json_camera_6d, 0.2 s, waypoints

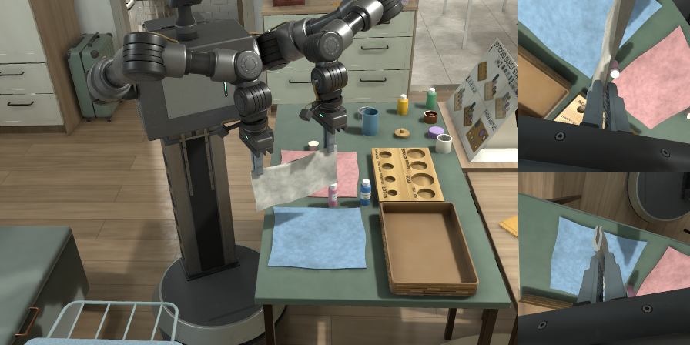R -2 -8 1514, 6 83 56, -42 -49 77, 4. L 194 -71 1582, 6 83 56, -42 -48 77, 5. Base. Camera 1081, -6 -83 -56
{"right": {"position": [-0.002, -0.008, 1.514], "rotation": [-0.906, 0.281, -0.317, -0.419, -0.485, 0.767], "gripper": 0.004}, "left": {"position": [0.194, -0.071, 1.582], "rotation": [-0.904, 0.286, -0.318, -0.423, -0.484, 0.766], "gripper": 0.005}, "base": [0.000, 0.000, 0.000]}

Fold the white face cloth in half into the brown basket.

{"right": {"position": [-0.002, -0.007, 1.513], "rotation": [-0.906, 0.279, -0.320, -0.420, -0.486, 0.766], "gripper": 0.002}, "left": {"position": [0.194, -0.069, 1.581], "rotation": [-0.910, 0.279, -0.307, -0.410, -0.491, 0.769], "gripper": 0.000}, "base": [0.059, 0.000, 0.000]}
